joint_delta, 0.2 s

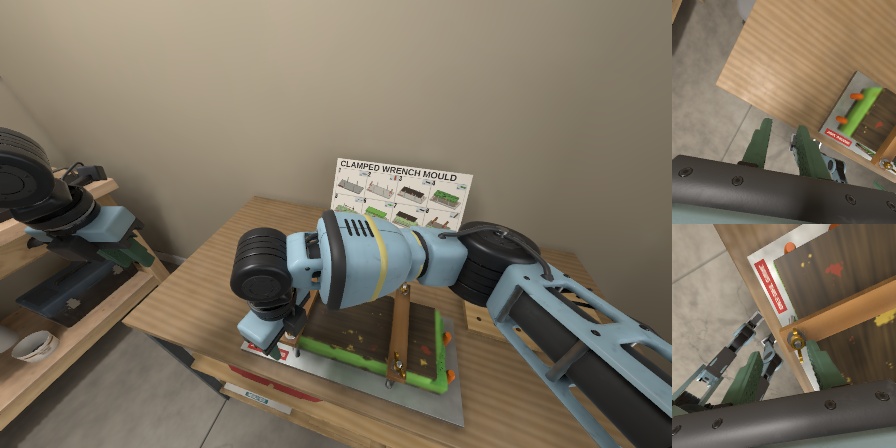R joints 97 -1 -86 100 80 -96 40, 337 93 154, 0 0 -100, 87 -49 0, 54. L joints 98 73 -64 121 87 -97 46, 425 368 269, 21 0 -98, 1 -100 0, 30. Torso joints 473. Base. Head 0 40. Camera 154 1 582, 77 0 -64, 0 -100 0

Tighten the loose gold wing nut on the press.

R498509496545502497476500 L500501500500500501499500 B500500500
